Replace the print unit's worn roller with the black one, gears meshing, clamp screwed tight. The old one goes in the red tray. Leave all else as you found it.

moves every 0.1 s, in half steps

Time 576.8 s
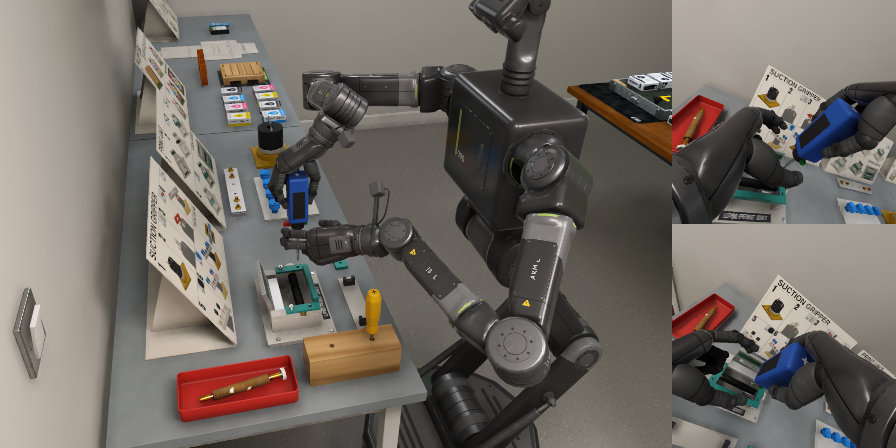C534 R482669526500600497403499478036t517520624i525571625m507571625r490543556l478542551e494640609 L489680513451535580586501552073t516496625i523408625m506407625r490460566l479461559e580677426

R495508462501482498500 L532482409470506494500
R493514440501470498500 L522492417463508492500
R490520427500464500500 L515496425461510492500
R490526421498462499500 L512498431461510492500
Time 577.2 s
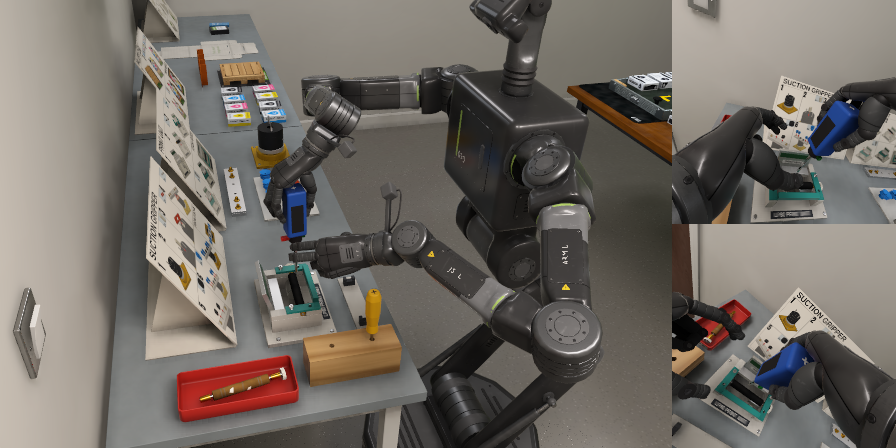C534 R481672515501600498408501461036t517520624i525571625m507571625r490543556l478542551e493642603 L494679495457555572588508546076t515499624i523408625m506407625r490460566l479461559e590659415

R490530427498464499500e502512461 L511498433460508494500
R496534451498474499500 L511498433458508493500
R500534477498486501500 L513498433458508493500
R501526496 L513498433459508491500
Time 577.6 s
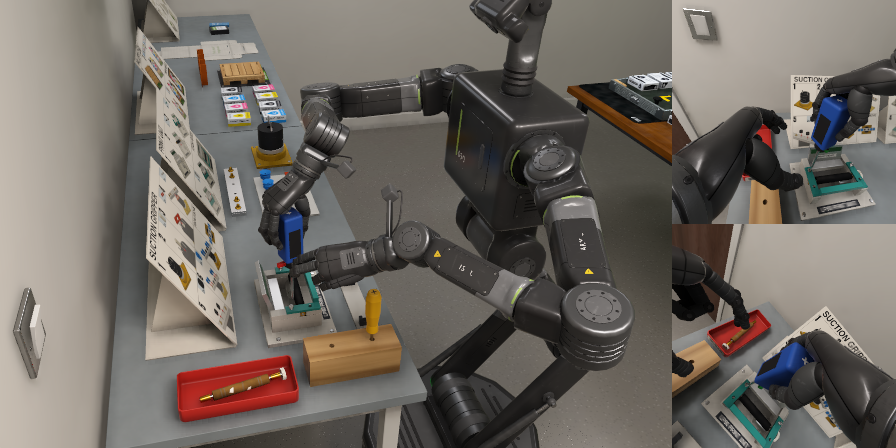C534 R479680504502600499417501445036t517520624i525571625m507571625r490543556l478542551e494645597 L496680480464574556591516538076t515499624i523408625m506407625r490460566l479461559e596648412

L513498435461508492500
L512500437462508494500
L510500438464508495500
L508500453470506494500
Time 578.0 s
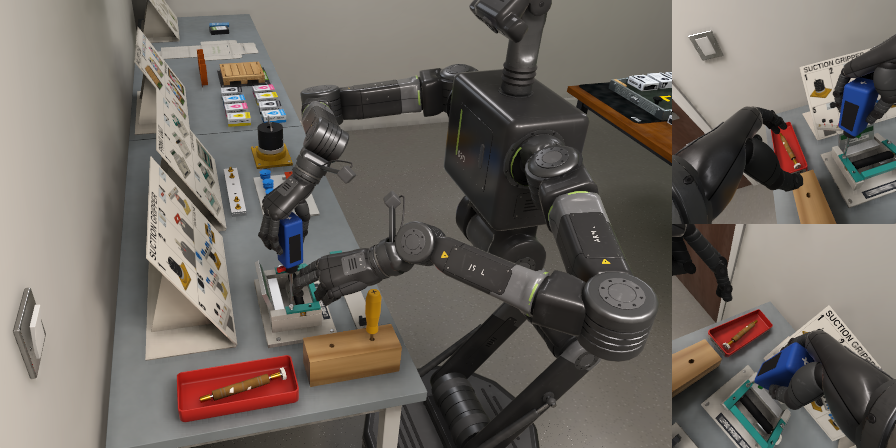C534 R479681504502600498417500444036t517520624i525571625m507571625r490543556l478542551e494647597 L498680467470588537594520528076t515499624i523408625m506407625r490460566l479461559e601643411

L506498469478504496500
R501496502 L504498486
hold
L501498502498500499500
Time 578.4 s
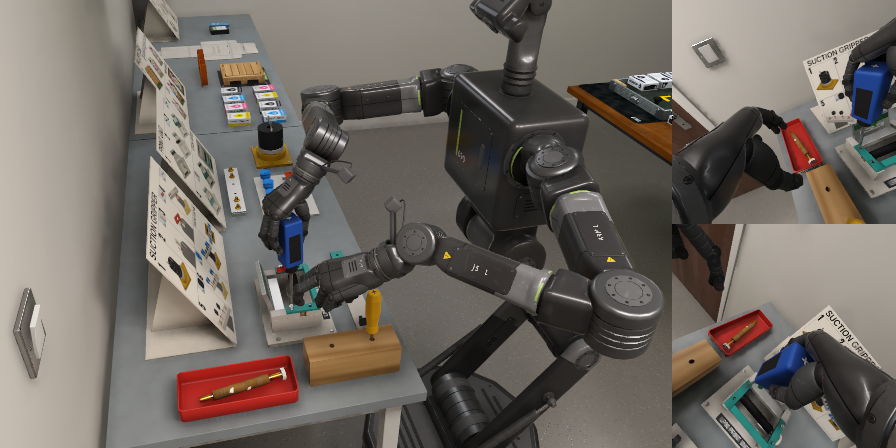C534 R479681504502600498417500444036t517520624i525571625m507571625r490543556l478542551e494647597 L499681462472592529595521524076t515499624i523408625m506407625r490460566l479461559e602642411

hold
hold
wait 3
R502494507 L502496507
hold
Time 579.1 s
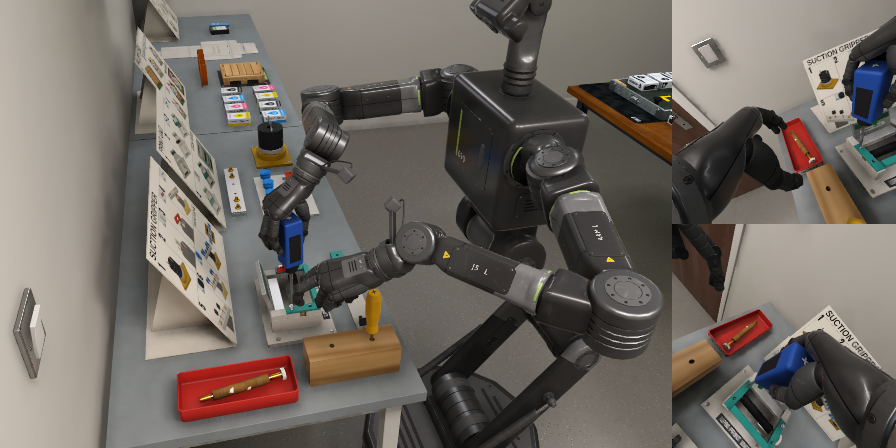C534 R479681504502600498417500444036t517520624i525571625m507571625r490543556l478542551e494647598 L499681462472592528595521524076t515499624i523408625m506407625r490460566l479461559e602642411

R502494507
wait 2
R501496502
hold
R498502501
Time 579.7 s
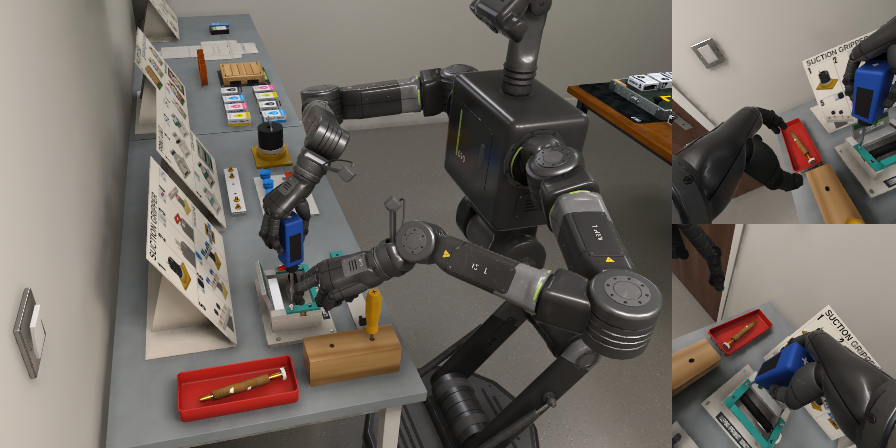C534 R479681505502600498417500444036t517520624i525571625m507571625r490543556l478542551e494647598 L499681462472592528595521524076t515499624i523408625m506407625r490460566l479461559e602642411

R495508503
R497510503
R499508502
hold
